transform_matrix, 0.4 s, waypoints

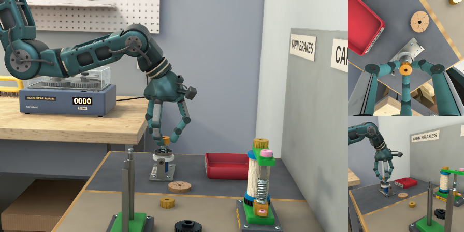R 473 -187 92, 0 0 -100, -99 15 0, 29, tips 0 -24 152, 20 11 152, -19 11 153. Camera 105 -1197 365, 36 91 -20, 93 -36 3
matrix: -0.154 -0.988 -0.002 0.473 -0.988 0.154 -0.002 -0.187 0.002 0.001 -1.000 0.092; gripper: 0.029; thumb: 0.000 -0.024 0.152; index: 0.020 0.011 0.152; middle: -0.019 0.011 0.153

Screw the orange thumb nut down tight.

matrix: 0.673 -0.739 -0.002 0.474 -0.739 -0.673 -0.004 -0.188 0.002 0.004 -1.000 0.092; gripper: 0.035; thumb: 0.000 -0.025 0.152; index: 0.022 0.013 0.152; middle: -0.023 0.013 0.152
